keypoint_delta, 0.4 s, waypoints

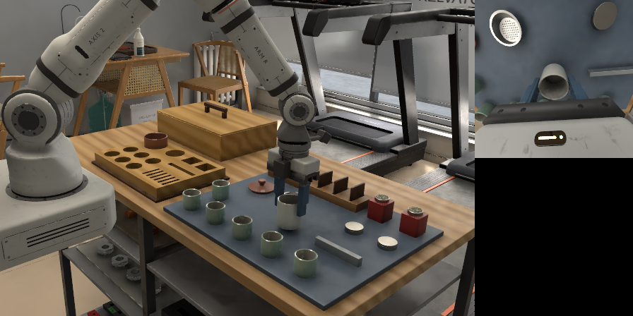R 126 484 996, 0 100 0, 66 0 -75, 56. Base. Camera 554, 1 35 94, 100 -2 0

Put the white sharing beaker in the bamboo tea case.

R465459548504499495496499504
